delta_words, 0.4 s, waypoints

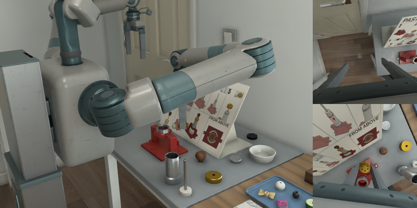R 83 531 1206, 0 100 0, -13 0 -99, 44. L -117 331 1619, 0 100 0, 55 0 -84, 128. Base. Camera 651, -1 35 94, 100 4 0

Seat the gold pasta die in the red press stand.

R left 35 up 26 away 3 tipaway 0 close 10 L right 0 tipaway 0 B500500500
